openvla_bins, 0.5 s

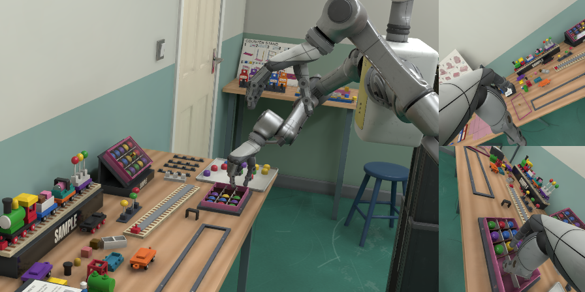R 70 129 2191, -9 95 28, -85 8 -52, 19, tips 15 27 134, 16 75 136, 7 48 75, -11 44 69. L 133 -88 1385, -8 95 29, 99 12 -11, 104, tips 9 10 133, 25 -112 135, 6 -113 135, -11 -113 131. Base. Camera 802, 8 -96 -28

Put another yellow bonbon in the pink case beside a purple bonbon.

161 107 216 129 122 127 47 128 128 128 128 128 128 127 128 129 128 128 128 128 128 128 128 128 128 255 128 128 128 128 128 128 128 128 128 128 128 128 128 128 128
